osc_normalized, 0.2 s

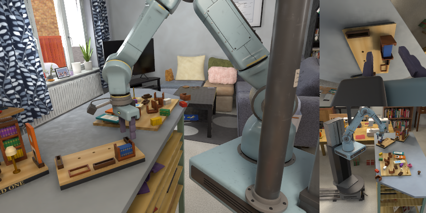R 340 355 101, -1 1 -100, -100 -6 1, 54. Camera -281 599 393, 80 -50 -32, -54 -84 -4

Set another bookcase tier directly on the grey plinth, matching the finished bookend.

[0.196, -0.156, 0.036, 0.001, -0.001, 0.212, -0.95]
